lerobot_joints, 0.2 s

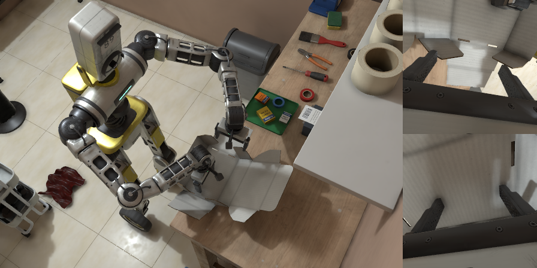R joints 68 18 -86 87 69 -86 66, 439 -33 15, 1 0 -100, 6 -100 0, 99. L joints 72 28 -73 85 79 -100 -32, 472 126 101, -11 -1 -99, -99 -7 11, 109. Torso joints 485. Base. Camera 901 -566 1560, -33 39 -86, 85 52 -9
{"right_j1.pos": 68.1, "right_j2.pos": 17.6, "right_j3.pos": -86.3, "right_j4.pos": 86.6, "right_j5.pos": 69.1, "right_j6.pos": -85.7, "right_j7.pos": 65.9, "right_grip.pos": 90, "left_j1.pos": 72.0, "left_j2.pos": 28.2, "left_j3.pos": -72.8, "left_j4.pos": 84.9, "left_j5.pos": 79.1, "left_j6.pos": -100.2, "left_j7.pos": -32.0, "left_grip.pos": 99, "t1.pos": 484.5, "forward.pos": 0.0, "left.pos": 0.0, "turn_left.pos": 0.0}

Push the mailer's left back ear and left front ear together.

{"right_j1.pos": 67.8, "right_j2.pos": 16.8, "right_j3.pos": -87.2, "right_j4.pos": 85.5, "right_j5.pos": 68.6, "right_j6.pos": -85.8, "right_j7.pos": 65.9, "right_grip.pos": 91, "left_j1.pos": 71.2, "left_j2.pos": 29.0, "left_j3.pos": -72.8, "left_j4.pos": 87.0, "left_j5.pos": 79.1, "left_j6.pos": -100.1, "left_j7.pos": -30.8, "left_grip.pos": 99, "t1.pos": 483.9, "forward.pos": 0.1, "left.pos": 0.0, "turn_left.pos": 0.0}
